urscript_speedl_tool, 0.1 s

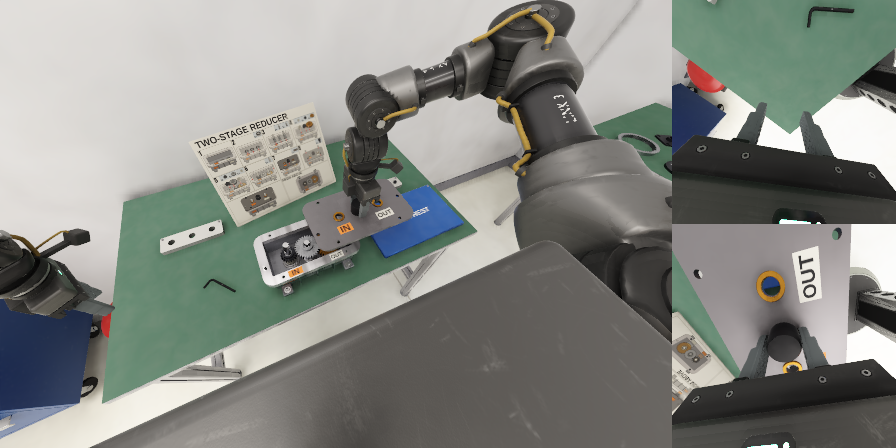R 64 495 401, 1 100 0, 41 0 -91, 42. L -496 477 133, 1 100 0, 81 0 -58, 48. Base. Camera 669, 0 82 57, 100 0 0

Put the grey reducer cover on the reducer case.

speedl(in_tool([-0.216, -0.006, -0.015, 0.00, 0.00, 0.00]), a=5) # right
rq_move(181) # right
speedl(in_tool([0.000, 0.000, 0.000, 0.00, 0.00, 0.00]), a=5) # left
rq_move(145) # left
set_base([0.000, 0.000, 0.00])
